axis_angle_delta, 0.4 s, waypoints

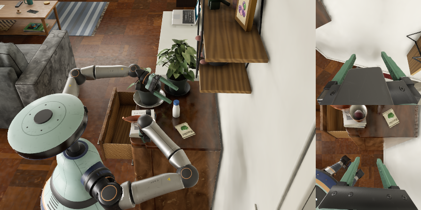R 388 -50 1025, 28 23 -93, 64 -77 0, 53. L 564 -12 1196, 30 -90 -31, 23 -24 94, 80. Camera -210 -835 2139, 48 58 -67, 75 -66 -3

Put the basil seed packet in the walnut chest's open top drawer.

right position: -0.2 -0.3 0.2; rotation: -0.50 0.86 0.10 0.5
left position: 2.9 0.7 -6.7; rotation: -0.34 0.47 0.82 25.8
